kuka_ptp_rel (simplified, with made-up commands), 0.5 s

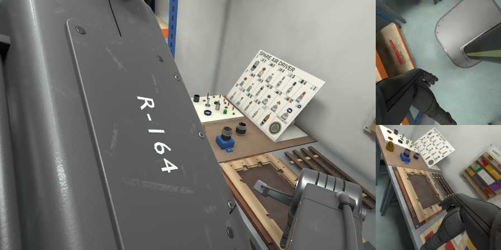R joints -27 60 -2 113 46 -39 10, 379 -361 967, 0 0 -100, 97 26 0, 81, tips 13 -10 103, 18 89 104, 3 90 105, -11 90 102, -24 88 86. L joints -25 9 -8 32 10 -25 10, -113 272 625, -81 -5 -58, -57 -18 80, 81, tips 13 10 103, 18 -89 104, 3 -90 105, -11 -90 102, -24 -88 86. Torso joints 926. Base. Camera 13 -452 1375, 52 66 -55, 82 -57 9

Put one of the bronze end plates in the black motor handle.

R: PTP_REL {A1 -0.93, A2 0.15, A3 0.64, A4 0.31, A5 0.00, A6 0.39, A7 0.08}
L: PTP_REL {A1 -0.16, A2 -0.06, A3 0.04, A4 0.00, A5 -0.22, A6 0.29, A7 0.18}
SET_base({forward 100.8, left 67.2, turn_left 8.82})
